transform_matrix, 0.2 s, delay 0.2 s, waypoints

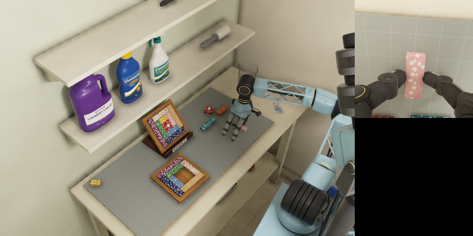R 517 -421 91, 0 0 -100, 14 99 0, 23, tips 0 -23 176, 30 108 170, 0 23 178, -30 106 171. Base. Camera 25 853 1494, 41 -57 -71, -83 -56 -3
matrix: -0.991 0.136 -0.002 0.517 0.136 0.991 -0.004 -0.421 0.001 -0.005 -1.000 0.091; gripper: 0.023; thumb: 0.000 -0.023 0.176; index: 0.030 0.108 0.170; middle: 0.000 0.023 0.178; ring: -0.030 0.106 0.171
base: 0.000 0.000 0.000

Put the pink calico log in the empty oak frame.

matrix: -0.997 -0.074 -0.011 0.534 -0.074 0.997 -0.003 -0.363 0.011 -0.003 -1.000 0.088; gripper: 0.009; thumb: 0.000 -0.013 0.172; index: 0.030 0.104 0.172; middle: 0.000 0.007 0.172; ring: -0.030 0.105 0.172
base: 0.001 0.000 0.000
